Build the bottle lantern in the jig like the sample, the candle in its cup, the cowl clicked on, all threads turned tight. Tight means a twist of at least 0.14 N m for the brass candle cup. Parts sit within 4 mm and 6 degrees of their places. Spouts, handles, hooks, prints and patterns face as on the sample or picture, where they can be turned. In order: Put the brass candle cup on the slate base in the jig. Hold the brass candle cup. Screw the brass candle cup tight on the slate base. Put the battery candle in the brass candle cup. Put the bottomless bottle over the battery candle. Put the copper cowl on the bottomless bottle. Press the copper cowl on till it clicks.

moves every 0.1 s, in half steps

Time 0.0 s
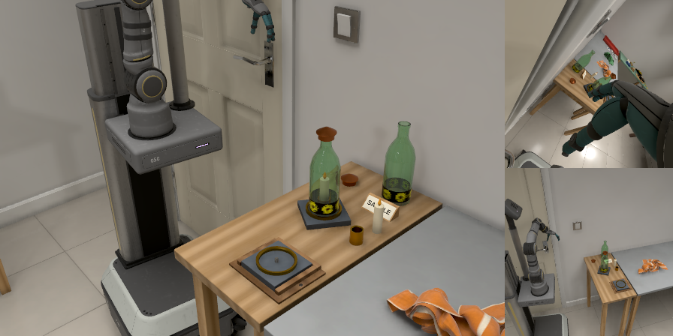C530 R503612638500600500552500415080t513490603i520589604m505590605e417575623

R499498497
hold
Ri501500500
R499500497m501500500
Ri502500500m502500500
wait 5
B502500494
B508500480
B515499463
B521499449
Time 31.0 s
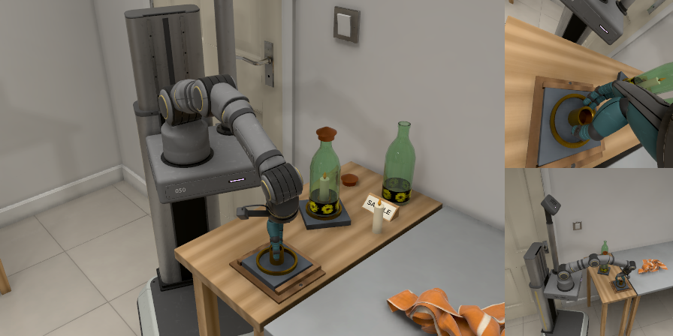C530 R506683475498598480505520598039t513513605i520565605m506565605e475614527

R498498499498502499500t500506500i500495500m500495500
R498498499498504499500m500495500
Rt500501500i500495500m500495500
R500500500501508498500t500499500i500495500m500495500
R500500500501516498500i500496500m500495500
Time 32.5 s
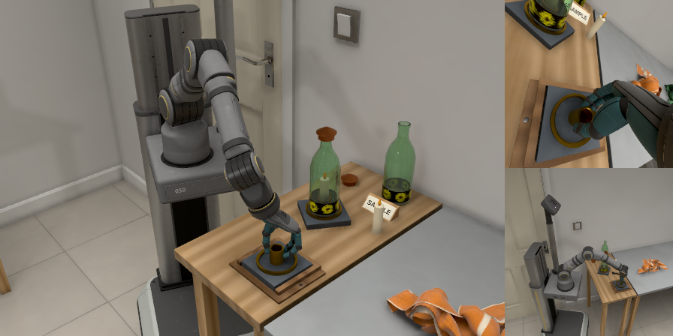C530 R507683474479598502597521491025t512518604i520555605m505556605e470597537

R495498491500658500500t501515497i499494499
R492500492498658499500t502513497
R492500494498656499500t502514497m500492497e567490572
R491500496498656499500e591510577
R490500498498656499500e610536578
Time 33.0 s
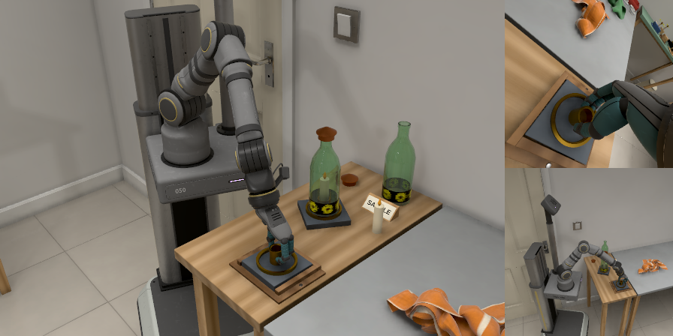C530 R507683473492598520540522411025t512518604i520555605m505556605e479592550

R490500498499656502500e620562576
R489498500499656502500e617586566
R491498500499656502500
R492498503498656504500
R493498506498656504500
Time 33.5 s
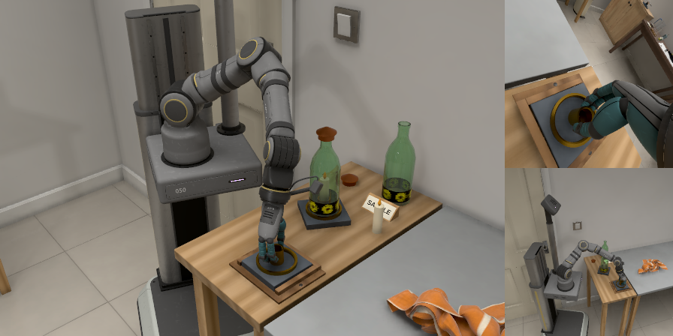C530 R506683473514597518443522421025t513518604i520555605m505556605e500606561

R495498507498658504500
R495498507499658502500
R496498509501658503500
R498498510501652503500
R499500508502634501500
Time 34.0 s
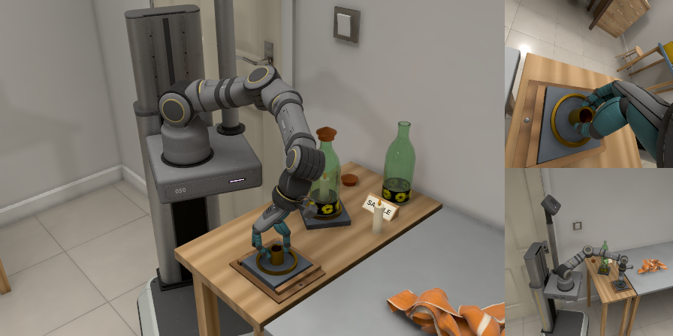C530 R506683474521598497403521511025t512518604i520555605m505556605e503621552

R499500506502606501500e475534441
R498498504502568501500t501511497i499495498m500493497
Rt501509498i499496499m500494498
R499498502500516500500
hold
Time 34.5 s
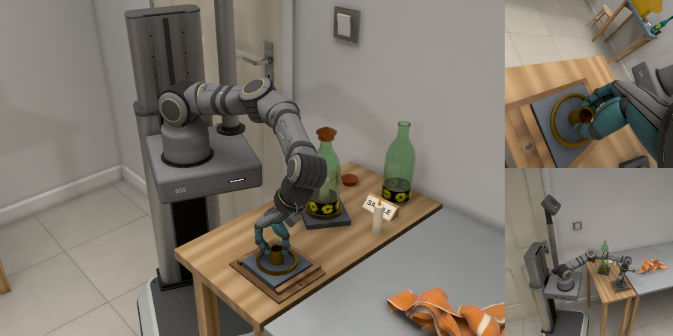C530 R506683474518598490414521547025t512518604i520556605m505556605e500625544

hold
hold
R497498501501498498500t500507499i500497499m500496499
R498498499501492498500t500502500i500499500m500499500
R498498499500474500500t500499500i500501500m500501500
R497498497500450500500t500499500i500502500m500501500
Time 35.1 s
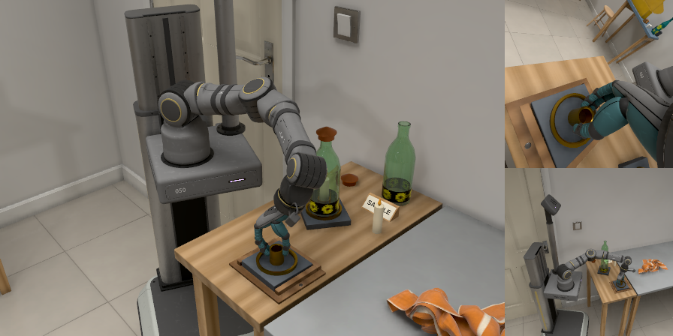C530 R506683474519598491413521544027t512516605i520556605m505557606e500625545

R497498497498418499500t500498500i500502500m500502500
R498498495500388500500t500498500i500503500m500503500
R498500495500368500500t500495500i500507500m500507500e523460573
R499500493499358502500t500497500
R499498493499354502500t500499500
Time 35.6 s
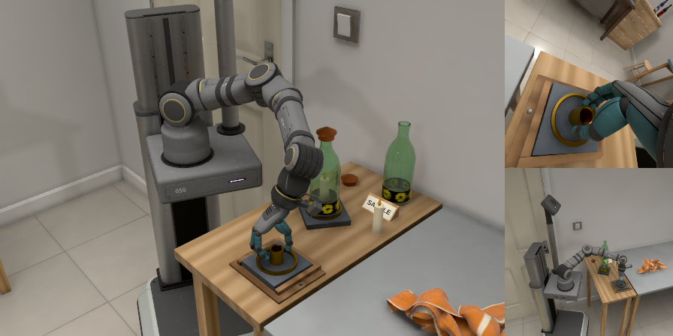C530 R506683474521598505405522476038t512512605i520563605m506563606e504619556

R501498494499354502500t500501500
R502500494499354502500
R504500495499354502500e448412508
R503500497497354501500
R505500498498354499500
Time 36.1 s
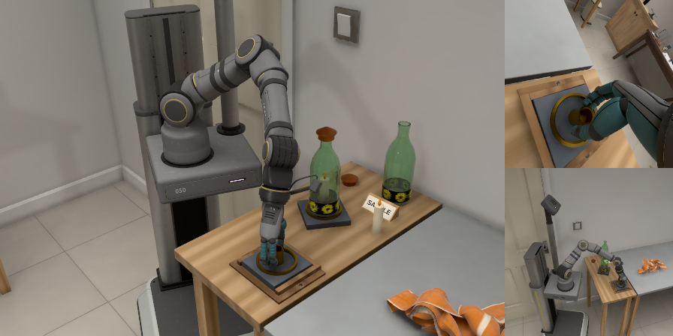C530 R506683473507598521468522408039t512513605i520565605m506565606e497603561

R504498500498354499500
R507494499498352499500
R506492501496352498500e396460433
R507490499496352498500e413484434
R506492501497352497500e432502436
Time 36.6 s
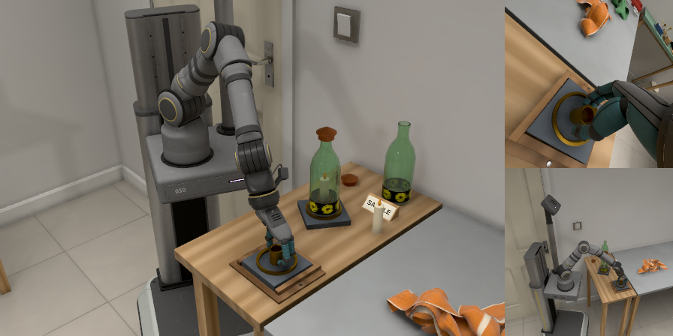C530 R507683474486598517559522422039t512513605i520565605m506565606e478592549

R504496502499352497500
R503498503499352497500
R500498504501352498500
R498498506501354498500
R495498507501354498500
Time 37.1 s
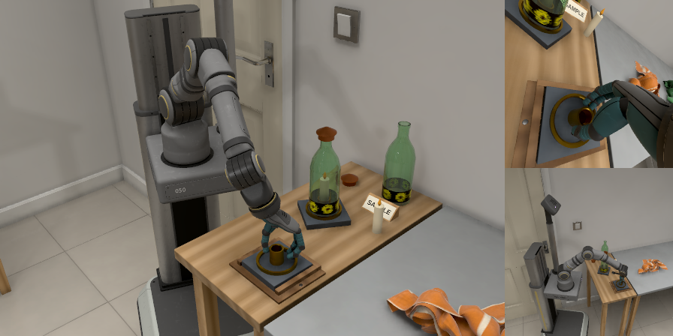C530 R507683474478598498597522507039t512513605i520565605m505565606e470597536

R495500507501354498500
R493500506501354498500
R491500505503354499500e522570464
R491500505502358501500
R492500503502376501500
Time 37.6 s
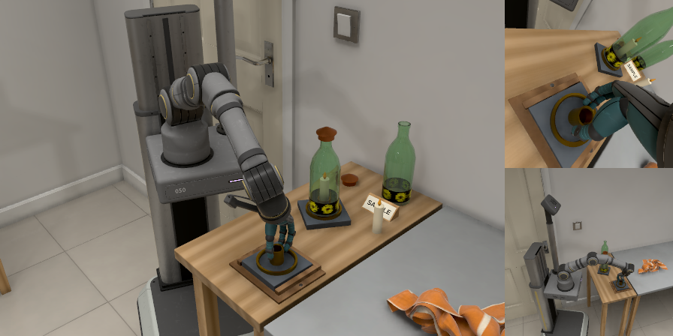C530 R507683474490598481547521585039t512513605i520565605m505565606e472609528

R495498502500402500500
R496498500500438500500
R497498501500466500500
hold
hold
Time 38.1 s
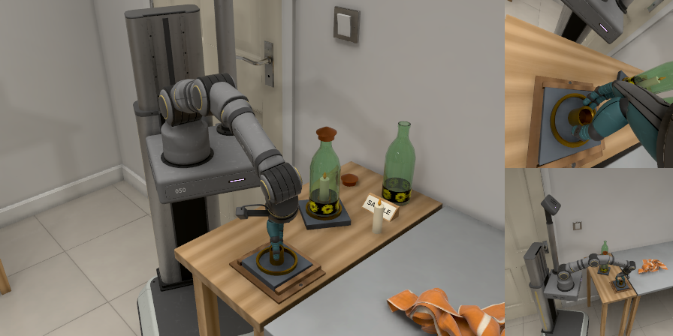C530 R506683475499598479506521598039t512513605i520565605m505565606e475614527

hold
hold
R498500499500502500500t500503500i500497500m500497500
Rt500506500i500495500m500494500
R500500500500504500500i500495500
R500498500500506500500t500505500i500495500m500494500
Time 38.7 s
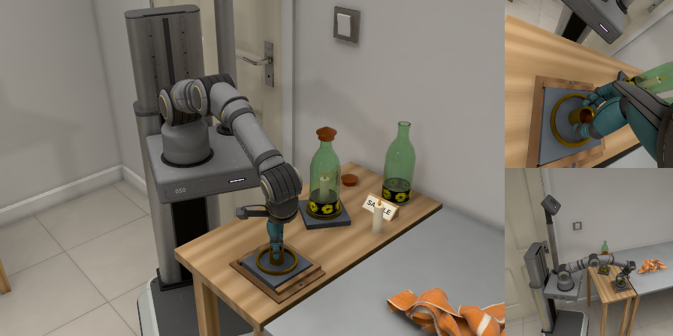C530 R506683475499598479506521598030t513517605i520560605m505559606e475614527

R500498500500508500500t500499500i500495500m500494500
R500498500500514500500t500499500i500495500m500494500
R500500500500534500500i500494500m500499500
R501500498500560500500t501506499i499499499m500498498
R502500496500594500500t501512498i499497499m500495498
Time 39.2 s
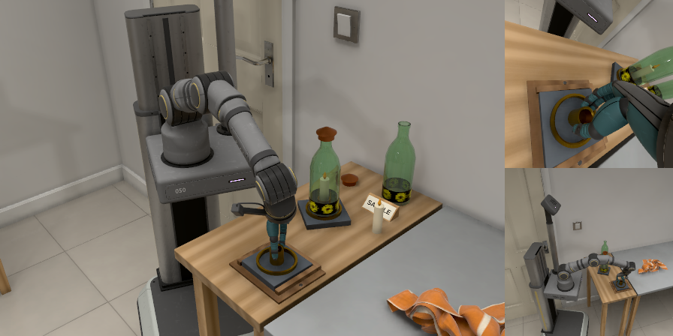C530 R507683475494598480527521594027t512517605i521556605m506556605e474613527

R504498495501624498500t502517496i498495498m499492497
R504498495501642498500t501512498i499495499m499494498e480436531
R505498493501652498500m500493498
R503498493500656500500
R501498492500656500500t501513498i499494499
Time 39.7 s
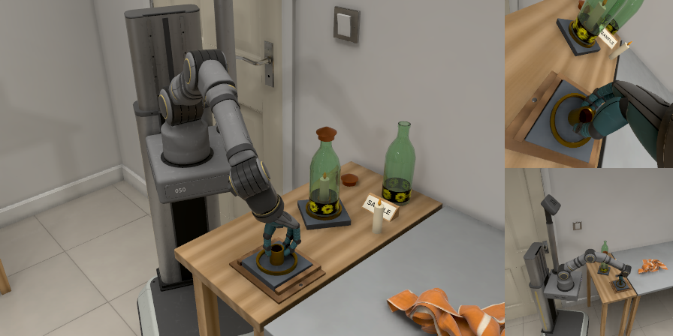C530 R507683474480598493592521532025t512518605i520556605m506556606e470601532

R500498491500656500500t502515496i499494498m499493497
R497498492500656500500t502516496i499493498m499492497
R495498491500658500500e532460568
R492498492498658499500i499494498e550474572
R492500494498656499500e569490573
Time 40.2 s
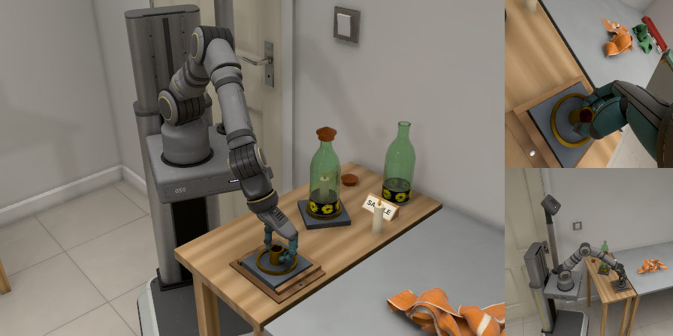C530 R507683473484598515573522435025t512518604i520556605m505556605e474592545

R491500496498656499500e589510576
R491500496498656499500e608536577
R490498498499656502500
R491498500499656502500
R491498500498656504500
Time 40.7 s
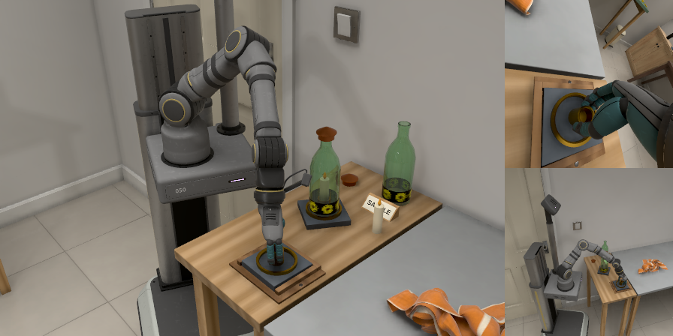C530 R506683473506597522480523405025t513518604i521556605m505556605e493598558

R492496503498656504500
R494496504498658504500
R493498506498658504500
R495498507499658502500e518584449
R497498507499656502500e500570430
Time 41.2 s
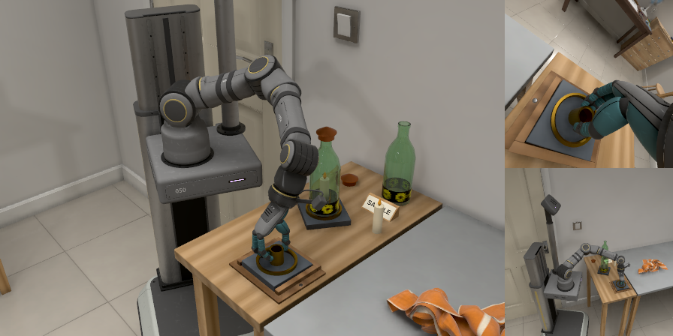C530 R506683473521598506407522471025t513518604i521556605m505556606e504616558

R497498507501652503500e484562421
R499498508502634501500
R499498506502606501500
R498498506502568501500
R498498504502536501500
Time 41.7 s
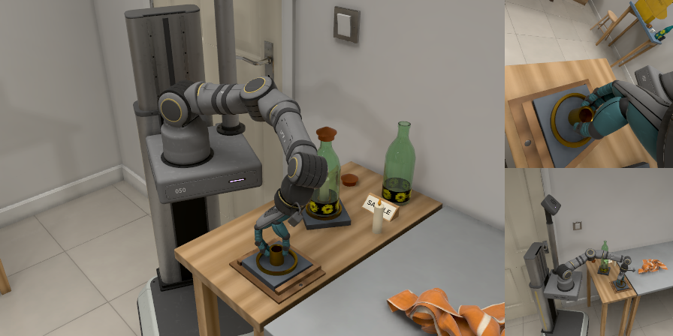C530 R506683474518598490412521543025t513518604i521556605m505556606e501625545

Rt500515497
R497498501501506498500
hold
hold
R497498501500498500500t500512498i499495499m500494498
R497498501500492500500t500504499i500498499m500498499
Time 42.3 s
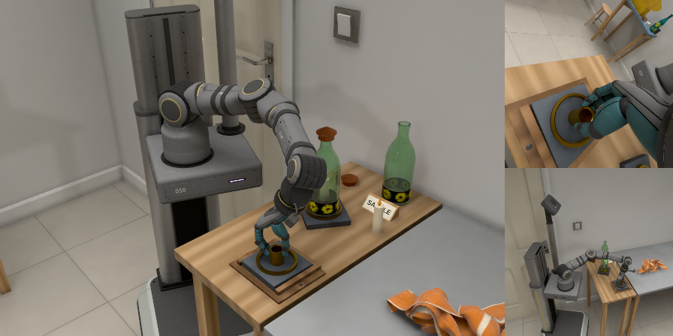C530 R506683474518598490414521547025t512518605i520556605m505555606e500625544

R498498499500474500500t500499500i500501500m500501500
R498498499501448498500t500499500i500502500m500502500
R497498497501414498500t500499500i500502500m500502500
R498498495498384499500t500498500i500503500m500503500
R499498493500364500500t500495500i500506500m500507500e522458575
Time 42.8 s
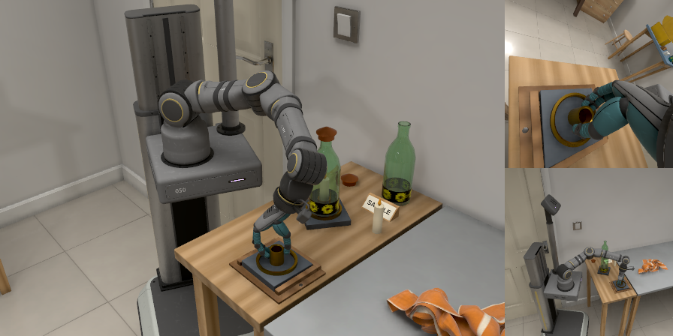C530 R506683474521598498403522512030t513515605i521558605m505558606e503622550

R499498493499354502500i500506501m500508500
R499498493499350502500t500499500m500505500
R501500494499348502500i499502500
R502500494499348502500e463414525
R504500495497348501500
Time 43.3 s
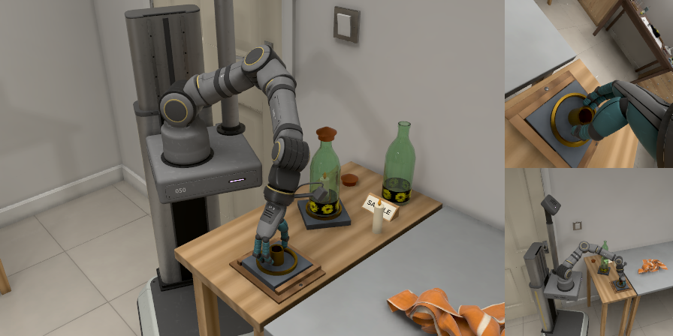C530 R506683473514598517438522425039t513513605i520564605m505565606e502609561

R505500498497348501500i500501500
R505500498498348499500
R505498498498348499500
R507494499496348498500e388448432
R507490499496348498500
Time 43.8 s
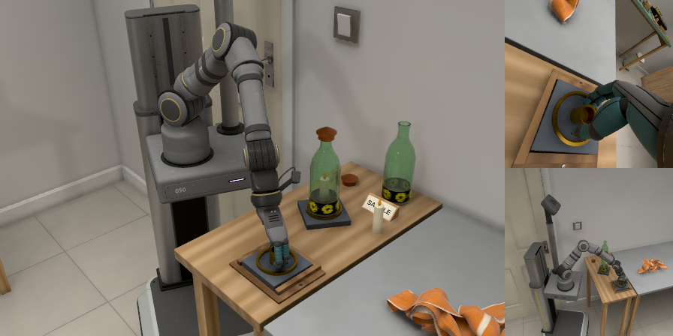C530 R506684474493597522532523408039t513513605i520565605m505565606e483593552

R506490501497348497500
R504492502497348497500
R503494503500348496500
R500496504500348496500e471538435
R500498504501348498500
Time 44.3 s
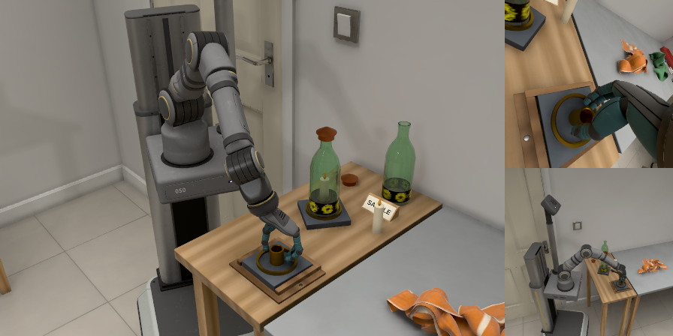C530 R507683474479598504595522479039t513513605i520565605m505565606e471594540

R498500506501348498500
R495500507501348498500
R493500506501350498500
R491498505501350498500
R491500505500350500500
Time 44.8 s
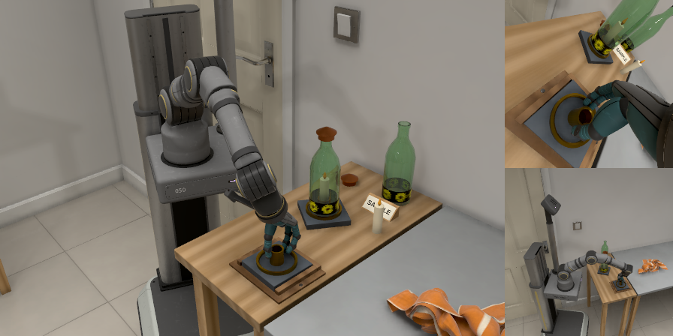C530 R507683474486598484567521571039t513513605i520565605m505565606e471606529

R492500503502354501500
R493500501502372501500
R493498501502398501500
R496498500502434501500
hold
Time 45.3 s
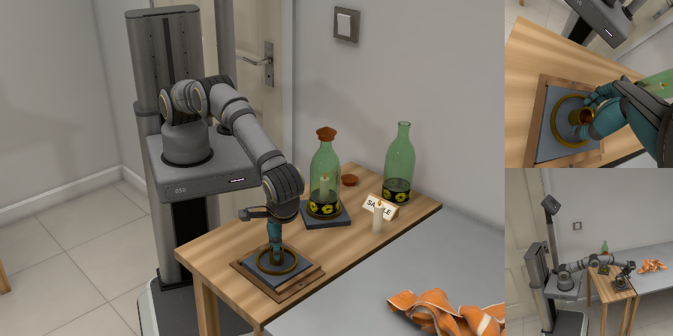C530 R506683475501598479495521598039t513513605i520565605m505565606e475615526

R498500499500486500500
hold
hold
hold
R500498500500502500500t500504500i500497500m500496500
Rt500506500i500495500m500494500
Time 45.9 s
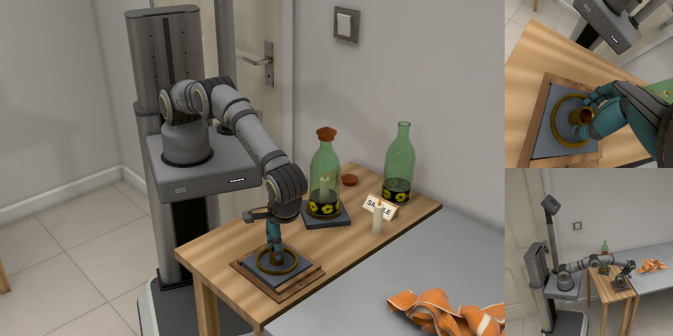C530 R506683475502598479489521597038t513514605i520565605m505564606e475615526

R499498502500504500500i500495500m500494500
R499498502500504500500t500505500i500495500m500494500
R497498501500508500500t500500499i500495500m500494500
R500498500500516500500i500495500m500494499
R500498500500536500500i500495500m500499499e498492504
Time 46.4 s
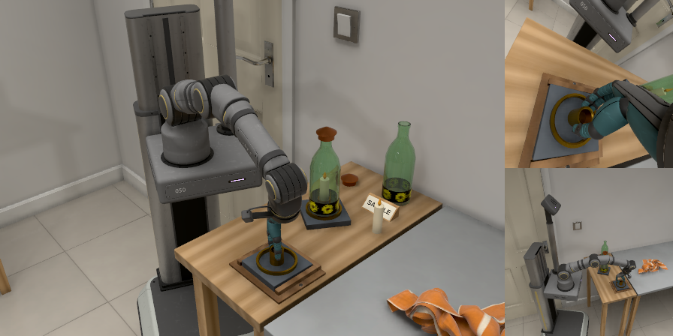C530 R506683475501598479493521598028t513516604i520557605m505556606e475615526

R503498499500560500500t500501500i500499500m500499499
R503498497498594499500t501510499i499497499m500495498
R504498495498624499500t502519496i499493497m500491497
R504500495500644500500t503521495i499491497m500490496
R504500495501654498500t503522494i499490497m500488496
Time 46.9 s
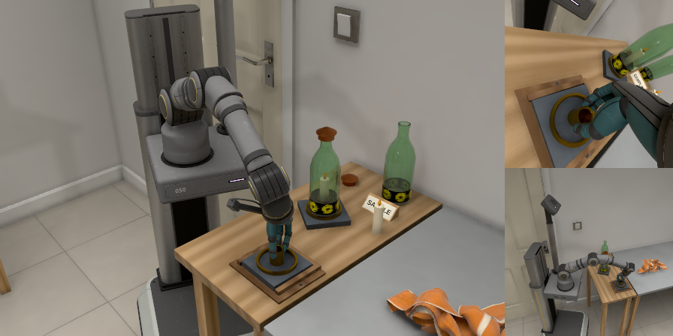C530 R507683474489598482551521583025t512518604i520555605m505555605e472609528

R502498494501658498500t503523493i498490497
R501498494501660498500e492430553
R499500493500660500500t504523493
R497500492500660500500
R494500493500658500500
